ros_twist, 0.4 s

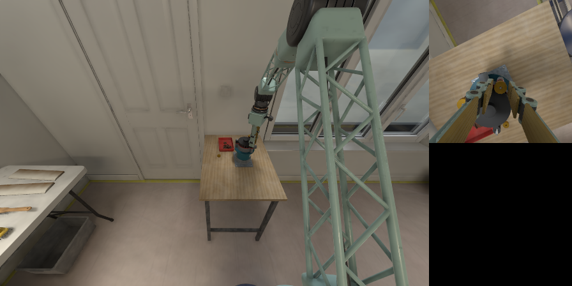R 867 -60 218, 0 0 -100, -83 55 0, 37. Base. Camera 66 210 830, 79 0 -61, 0 -100 0

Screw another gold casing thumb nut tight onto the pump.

twist: {linear: {x: 0.000, y: 0.000, z: 0.000}, angular: {x: 0.00, y: 0.00, z: 1.52}}
gripper: {position: 0.037}
cmd_vel: {linear: {x: 0.000, y: 0.000}, angular: {z: 0.000}}
